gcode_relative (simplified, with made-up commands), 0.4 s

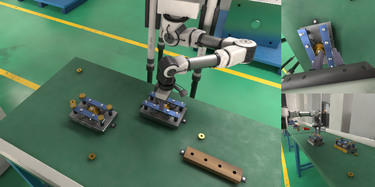R 615 46 108, 0 -2 -100, 99 -13 1, 32. Base. Camera 1276 162 887, -65 -22 -73, -31 95 -1

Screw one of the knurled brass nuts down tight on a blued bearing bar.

G91 G1 X13.3 Y55.5 Z11.6 A-0.1 B0.1 C12.7 S43.5
